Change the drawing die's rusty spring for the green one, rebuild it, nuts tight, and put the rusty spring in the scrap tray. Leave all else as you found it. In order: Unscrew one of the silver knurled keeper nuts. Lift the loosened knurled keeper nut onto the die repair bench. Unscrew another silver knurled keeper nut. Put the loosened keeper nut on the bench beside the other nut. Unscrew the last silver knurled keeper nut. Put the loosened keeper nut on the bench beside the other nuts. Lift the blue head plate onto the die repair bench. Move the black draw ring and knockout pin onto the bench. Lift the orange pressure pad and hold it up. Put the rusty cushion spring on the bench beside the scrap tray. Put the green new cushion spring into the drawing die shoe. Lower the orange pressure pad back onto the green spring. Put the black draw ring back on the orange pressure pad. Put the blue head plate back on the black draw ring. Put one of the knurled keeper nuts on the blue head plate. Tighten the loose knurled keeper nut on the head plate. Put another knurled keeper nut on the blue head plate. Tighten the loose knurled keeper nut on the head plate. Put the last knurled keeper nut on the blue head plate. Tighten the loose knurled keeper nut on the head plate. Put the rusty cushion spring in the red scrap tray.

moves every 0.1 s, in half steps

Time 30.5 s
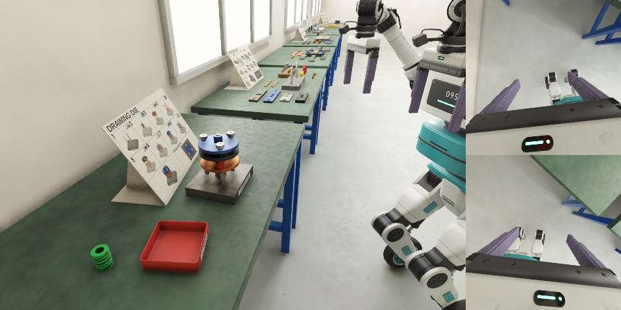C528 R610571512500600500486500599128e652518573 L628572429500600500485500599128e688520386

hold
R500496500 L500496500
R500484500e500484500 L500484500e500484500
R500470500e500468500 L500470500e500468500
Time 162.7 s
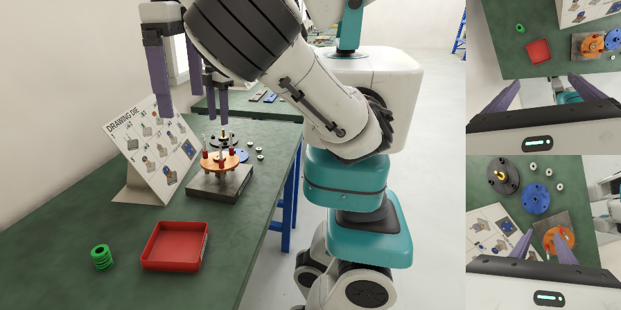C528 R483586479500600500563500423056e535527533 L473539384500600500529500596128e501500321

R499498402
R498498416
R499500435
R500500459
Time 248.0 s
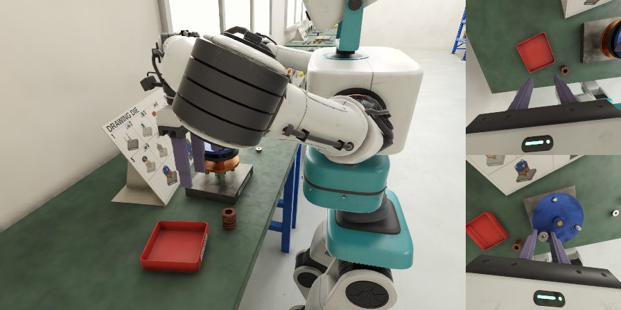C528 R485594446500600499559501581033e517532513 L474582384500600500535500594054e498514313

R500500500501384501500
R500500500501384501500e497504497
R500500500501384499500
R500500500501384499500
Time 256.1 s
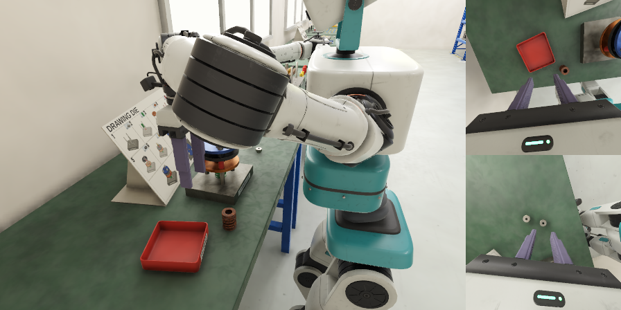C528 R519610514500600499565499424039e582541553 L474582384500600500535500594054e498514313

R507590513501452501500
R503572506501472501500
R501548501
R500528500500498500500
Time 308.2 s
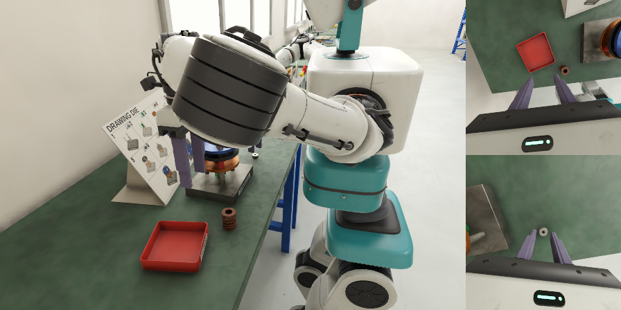C528 R515625502500600500565500576038e568538551 L474582384500600500535500594054e498514313

R500524500
R500532500
R500534500
R500530500500502500500
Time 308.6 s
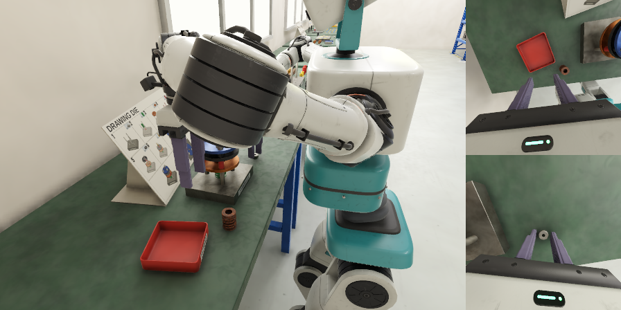C528 R515632502501600500565500576038e566540551 L474582384500600500535500594054e498514313

R500520500500502500462
R500510500
hold
hold
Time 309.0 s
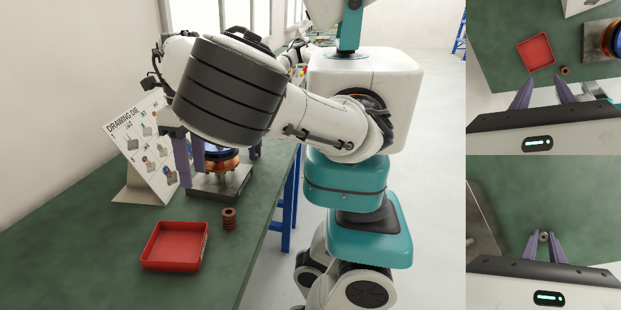C528 R515634502500600500566500575025e565541551 L474582384500600500535500594054e498514313

R500500500500498500500
hold
hold
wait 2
R500482500e507490502
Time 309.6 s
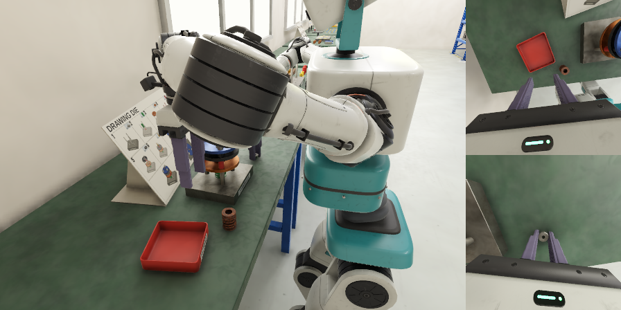C528 R515634502500600500565500576025e565541551 L474582384500600500535500594054e498514313

R500462500500498500500e508480500
R500438497500486500500
R499418496500472500500
R495406491500458500500
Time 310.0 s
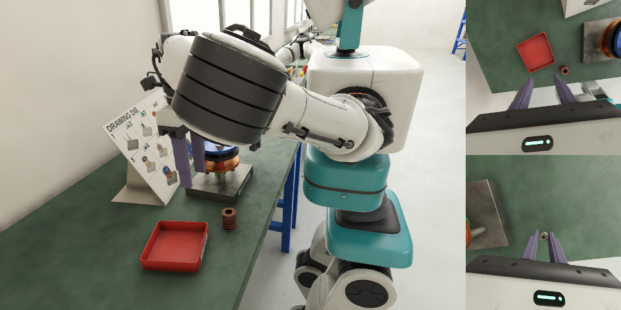C528 R515622502500600500557500582025e568536551 L474582384500600500535500594054e498514313

R489402486500446500500
R484404477501440499500e483454488
R480406470501440499500
R474412458501440499500
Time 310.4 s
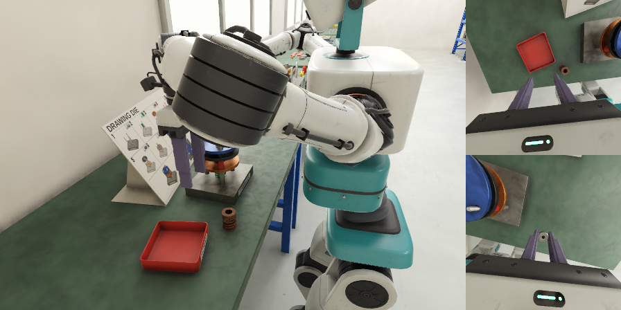C528 R513603498500600500522500597025e566527549 L474582384500600500535500594054e498514313

R466422447499438499500
R458438435499438499500
R453454426500440500500e425460452
R449470422499444501500e422468447
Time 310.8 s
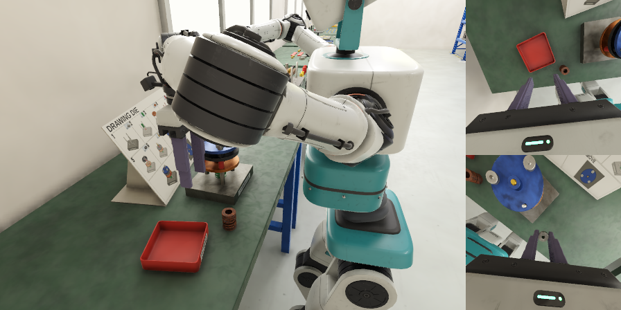C528 R503586483501600501470500595025e551518540 L474582384500600500535500594054e498514313

R449482422499450501500e425482447
R458494435499466501500e439490453
R468500451499484501500
R480500470
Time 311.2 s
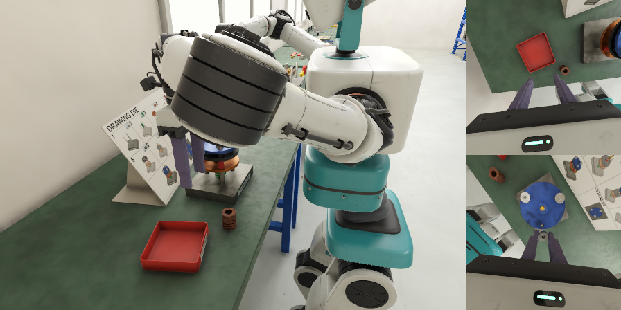C528 R494584468501600500446500584025e537515530 L474582384500600500535500594054e498514313

R489500486
hold
hold
R500500500
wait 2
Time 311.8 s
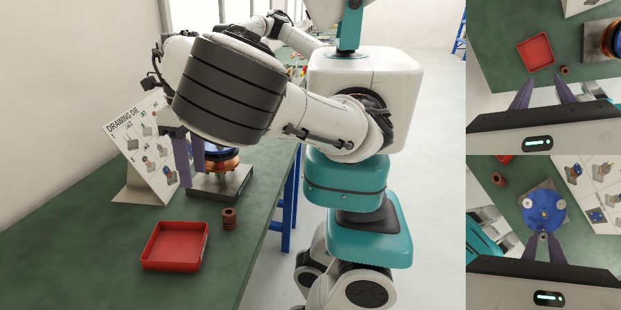C528 R493584466500600500446500584025e536515528 L474582384500600500535500594054e498514313

R500508500500498500500
R500516500
R500518500
R500516500
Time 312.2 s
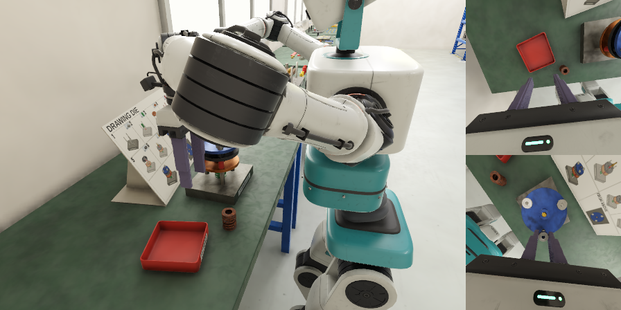C528 R493586466500600500445500584025e535516528 L474582384500600500535500594054e498514313

R500514500
R500514500
R500514500
R500514500
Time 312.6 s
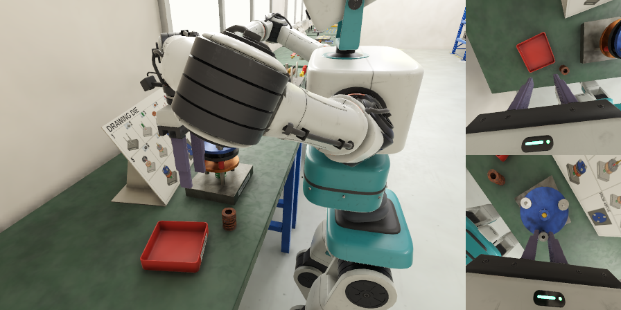C528 R493590466500600500445500584025e535518529 L474582384500600500535500594054e498514313

hold
hold
R500500500
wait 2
R500506500
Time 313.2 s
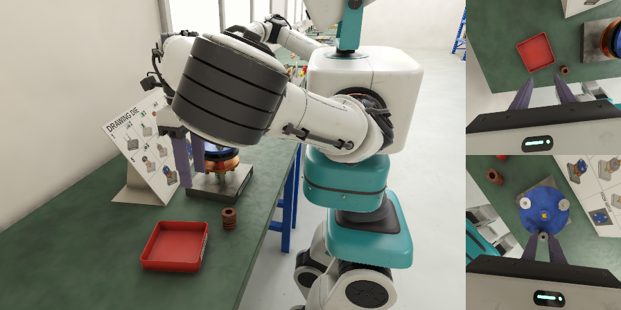C528 R493591466500600500445500584025e535518529 L474582384500600500535500594054e498514313

R500510500
R501510501
R500508500501508501500
R500504500501550501500e503486494
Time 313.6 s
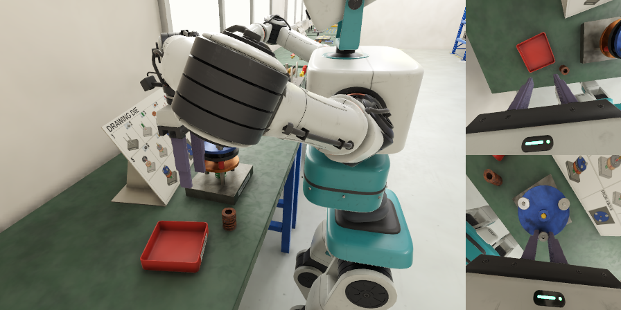C528 R493593466500600500452500588025e534519529 L474582384500600500535500594054e498514313

R500502500500592500500
R500502500500612500500e506476492
R500502500500616500500
R500502500500616500500e507474490
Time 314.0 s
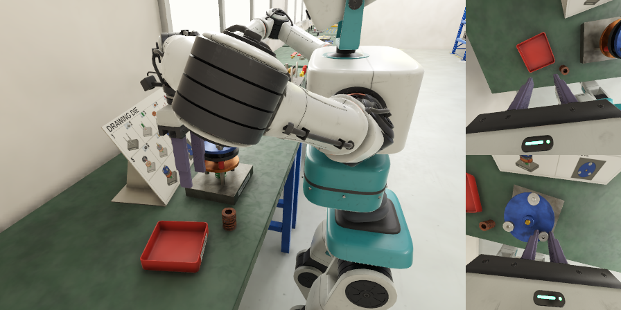C528 R493593467500600500533500594025e536514527 L474582384500600500535500594054e498514313

R500502500500616500500
R500502500500616500500e507474488
R500502500500616500500
R500502500500616500500e508472485
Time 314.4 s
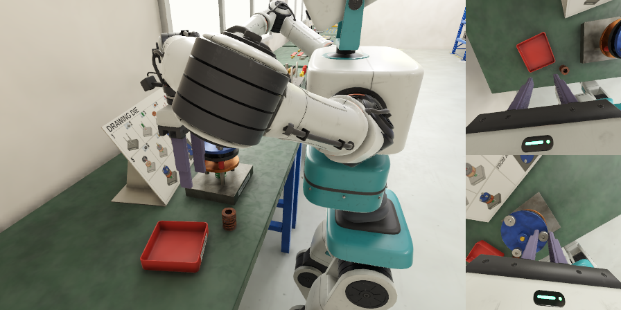C528 R493593467500600500594500535025e537509525 L474582384500600500535500594054e498514313

R500502500500616500500
R500502500500616500500e509468480
R500502500500616500500
R500502500500616500500
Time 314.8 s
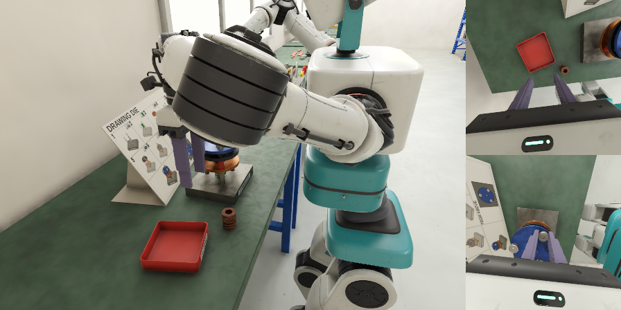C528 R493593467500600500587500450025e539502521 L474582384500600500535500594054e498514313

R500502500500616500500e511466473
R500502500500616500500
R500502500500616500500
R500502500500616500500e505482482
